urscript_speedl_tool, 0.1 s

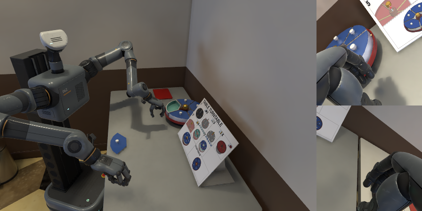R -138 638 515, 16 99 -3, 97 -16 -17, 26, tips 16 25 123, 25 68 124, 6 68 124, -13 40 67. L 6 727 1113, 0 100 1, -97 0 -23, 39, tips 17 -19 124, 26 -75 125, 6 -74 124, -13 -40 66. Base. Camera 841, 1 51 86, 100 -2 0

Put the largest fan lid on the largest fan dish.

speedl(in_tool([0.000, 0.000, 0.000, 0.00, 0.00, 0.00]), a=5) # right
rq_move(186) # right
set_thumb([0.000, 0.000, 0.000]) # right
set_index([0.000, 0.000, 0.000]) # right
set_middle([0.000, 0.000, 0.000]) # right
set_ring([0.000, 0.000, 0.000]) # right
speedl(in_tool([0.095, 0.218, 0.036, 0.00, 0.01, -0.07]), a=5) # left
rq_move(151) # left
set_thumb([0.000, 0.000, 0.000]) # left
set_index([0.000, 0.000, 0.000]) # left
set_middle([0.000, 0.000, 0.000]) # left
set_ring([0.000, 0.000, 0.000]) # left
set_base([0.000, 0.000, 0.00])
